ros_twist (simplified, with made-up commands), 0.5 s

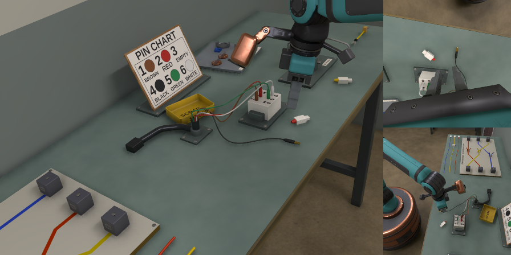R 617 -273 95, 16 6 -99, -32 95 1, 26. Camera 317 500 589, 51 -66 -56, -83 -55 -10

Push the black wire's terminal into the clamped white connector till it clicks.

twist: {linear: {x: -0.007, y: 0.046, z: -0.052}, angular: {x: -0.28, y: 0.64, z: 0.21}}
gripper: {position: 0.026}
